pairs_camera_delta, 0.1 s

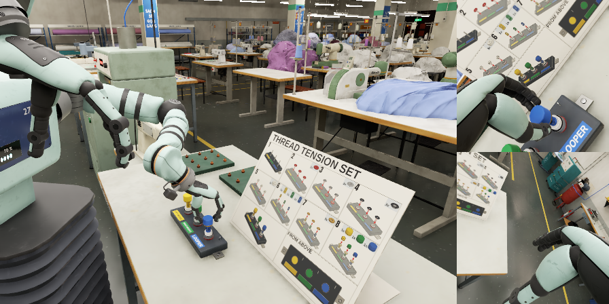R -153 -1 312, 1 93 37, 99 5 -14, 81, tips 13 -10 103, 18 89 104, 3 90 105. L -53 174 799, 3 93 36, -95 14 -29, 28, tips 13 -19 105, 20 -60 105, 6 -60 105. Base. Camera 1336, -1 -93 -37

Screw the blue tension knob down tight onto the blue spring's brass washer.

R: position x=+0 y=+0 z=+0 | L: position x=-1 y=+1 z=+0 rotation rx=+0.8 ry=-2.5 rz=-1.3 grip=-1 thumb thumb_x=+0 thumb_y=+0 thumb_z=+0 index index_x=+0 index_y=+0 index_z=+0 middle middle_x=+0 middle_y=+0 middle_z=+0 | base forward=+0 left=+0 turn_left=+0.0
